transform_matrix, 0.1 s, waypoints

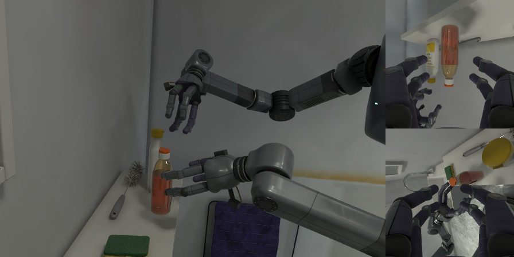R 683 -95 1193, 19 73 -65, -15 -64 -76, 47, tips 22 -33 176, 22 33 176, -22 33 176, -22 -33 176. L 652 13 1062, 75 -53 -40, 58 82 0, 100, tips 22 60 176, 22 -59 176, -22 -59 176, -22 59 176. Camera 636 735 1375, 0 -97 -23, -100 -2 9
right matrix: 0.970 -0.155 0.186 0.683 -0.242 -0.635 0.733 -0.095 0.005 -0.757 -0.654 1.193; gripper: 0.047; thumb: 0.022 -0.033 0.176; index: 0.022 0.033 0.176; middle: -0.022 0.033 0.176; ring: -0.022 -0.033 0.176
left matrix: -0.330 0.576 0.748 0.652 0.232 0.817 -0.527 0.013 -0.915 0.000 -0.404 1.062; gripper: 0.100; thumb: 0.022 0.060 0.176; index: 0.022 -0.059 0.176; middle: -0.022 -0.059 0.176; ring: -0.022 0.059 0.176

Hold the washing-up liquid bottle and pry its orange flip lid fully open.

right matrix: 0.972 -0.147 0.185 0.683 -0.236 -0.633 0.738 -0.095 0.008 -0.760 -0.649 1.193; gripper: 0.046
left matrix: -0.327 0.575 0.750 0.700 0.235 0.818 -0.525 -0.020 -0.915 0.005 -0.403 1.036; gripper: 0.088; thumb: 0.022 0.055 0.176; index: 0.022 -0.051 0.176; middle: -0.022 -0.051 0.176; ring: -0.022 0.051 0.176
